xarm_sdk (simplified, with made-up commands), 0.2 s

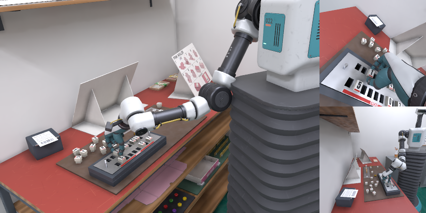R 563 -249 63, -1 1 -100, 57 -82 -1, 17, tips 15 24 124, 15 66 125, 7 45 62, -10 43 56, -22 41 51. Base. Camera 656 676 637, -27 -88 -40, -94 33 -7
arm.set_servo_cartesian([562.5, -249.0, 63.4, -179.3, 0.0, 34.8])
arm.set_gripper_position(151)
arm.move_thumb(14.8, 23.7, 124.1)
arm.move_index(15.2, 66.2, 124.8)
arm.move_middle(6.6, 45.3, 62.4)
arm.move_ring(-10.4, 43.2, 55.6)
arm.move_little(-22.0, 41.5, 50.6)
base.move(0.0, 0.0, 0.0)

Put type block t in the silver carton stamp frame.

arm.set_servo_cartesian([562.5, -249.0, 62.6, -179.2, 0.0, 34.8])
arm.set_gripper_position(170)
arm.move_thumb(14.9, 24.2, 124.1)
arm.move_index(14.3, 71.6, 126.2)
arm.move_middle(6.6, 44.6, 63.2)
arm.move_ring(-10.6, 43.6, 55.4)
arm.move_little(-21.3, 40.7, 51.3)
base.move(-0.1, 0.1, 0.0)
